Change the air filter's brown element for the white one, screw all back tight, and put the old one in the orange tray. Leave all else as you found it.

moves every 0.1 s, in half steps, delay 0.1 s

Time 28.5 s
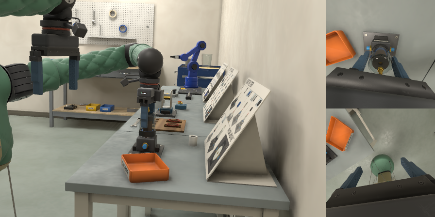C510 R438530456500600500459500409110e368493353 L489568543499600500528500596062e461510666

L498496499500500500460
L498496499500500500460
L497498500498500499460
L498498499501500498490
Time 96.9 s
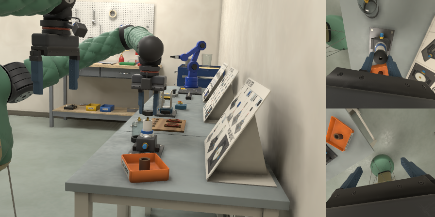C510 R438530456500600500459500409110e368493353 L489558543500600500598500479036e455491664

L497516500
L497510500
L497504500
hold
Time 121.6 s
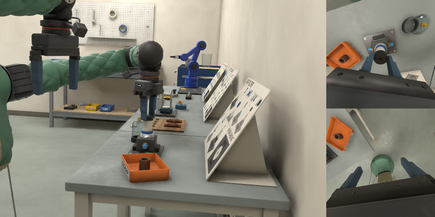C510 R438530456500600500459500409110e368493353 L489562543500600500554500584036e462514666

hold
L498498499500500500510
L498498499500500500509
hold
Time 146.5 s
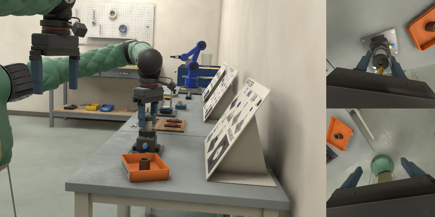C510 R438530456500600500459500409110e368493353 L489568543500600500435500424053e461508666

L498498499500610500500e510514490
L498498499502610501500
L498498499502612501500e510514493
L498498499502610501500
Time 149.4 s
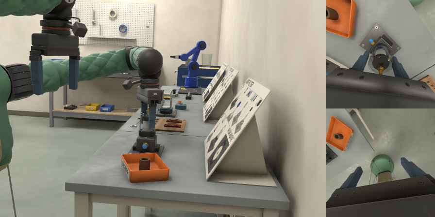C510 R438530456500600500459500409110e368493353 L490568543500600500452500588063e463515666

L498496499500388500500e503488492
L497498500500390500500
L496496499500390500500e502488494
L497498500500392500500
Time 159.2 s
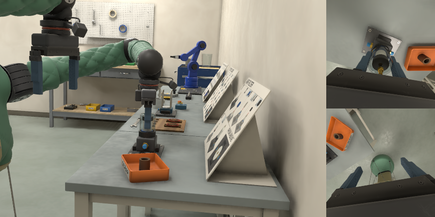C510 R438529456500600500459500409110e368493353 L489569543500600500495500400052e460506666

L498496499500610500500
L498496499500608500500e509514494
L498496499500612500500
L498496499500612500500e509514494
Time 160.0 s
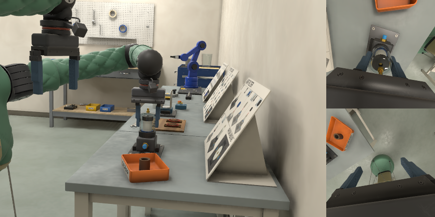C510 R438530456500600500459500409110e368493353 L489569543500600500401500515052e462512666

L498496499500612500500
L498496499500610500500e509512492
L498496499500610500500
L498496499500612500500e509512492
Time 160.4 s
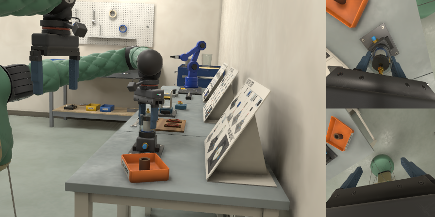C510 R438529456500600500459500409110e368493353 L490569543500600500444500583052e462514666

L498496499500606500500
L498496499500592500500e508510493
L498496499500576500500
L498496499500556500500
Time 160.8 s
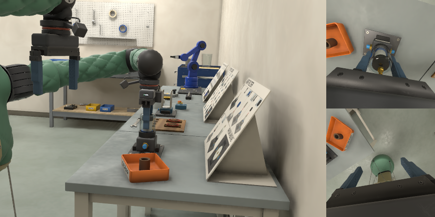C510 R438530456500600500459500409110e368493353 L489569543500600500518500598052e463517667

L498496499500542500500
L497496500500532500500
L496496499500526500500
Le504496495
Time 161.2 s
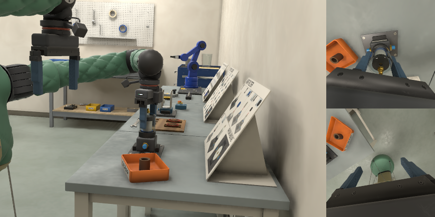C510 R439530456500600500459500409110e368493353 L490569543500600500545500589054e463518666

hold
L496496499500508500500
hold
L496496499500508500521
hold
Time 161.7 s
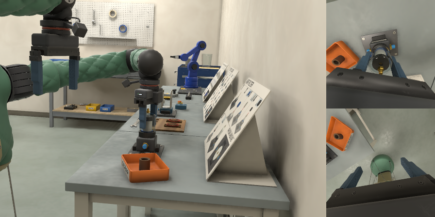C510 R438530456500600500459500409110e368493353 L490569543500600500549500587054e463517666

hold
L497498500
L497496500
L497480500
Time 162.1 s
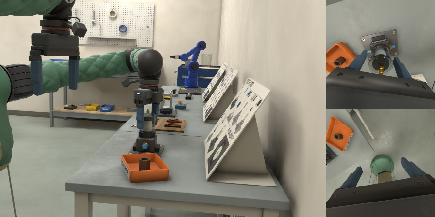C510 R438529456500600500459500409110e368493353 L489569543500600500552500585075e463517666

L498460499500500500506
L498430499500498500500
L497408500500496500514e500466490
L493408510500492500500e494464495
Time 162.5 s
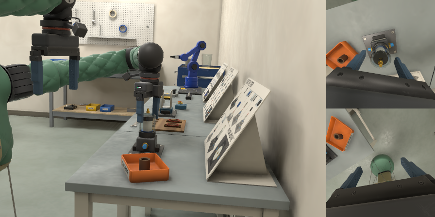C510 R439530456500600500459500409110e368493353 L490561543500600500552500586081e463515666

L490416523501490498515
L481436553500490500500
L473454580500490500500
L471470588500488500500e446514562
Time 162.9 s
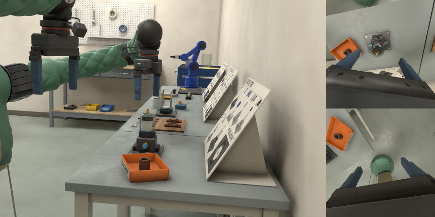C510 R438530455500600500459500409110e368493353 L487543549500600500546500589110e458509670

L473482580502488501500
L477488565502490501500
L481494548502490501500
L486496532500492500500
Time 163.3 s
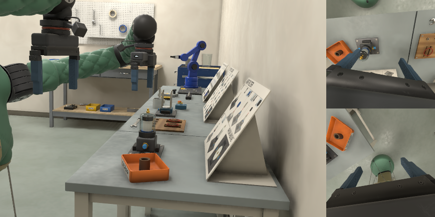C510 R438529456500600500459500409110e368493353 L482539567500600500539500592110e446513683

L491496518500494500500
L496496509
hold
hold
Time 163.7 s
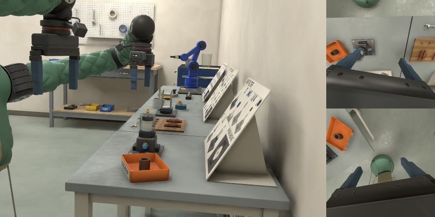C510 R438530456500600500459500409110e368493353 L481539572500600500534500594110e442516687

hold
hold
hold
hold
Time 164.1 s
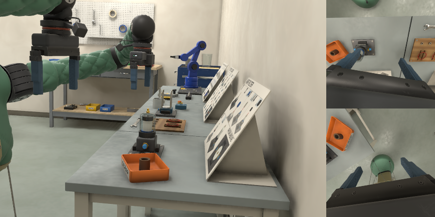C510 R439530456500600500459500409110e368493353 L481539572500600500534500594110e442516687

hold
hold
hold
hold
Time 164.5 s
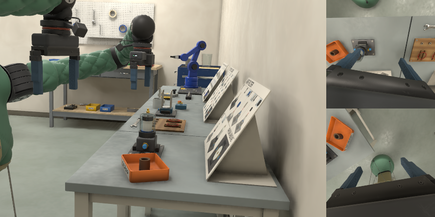C510 R438530456500600500459500409110e368493353 L481539572500600500534500594110e442516687

done
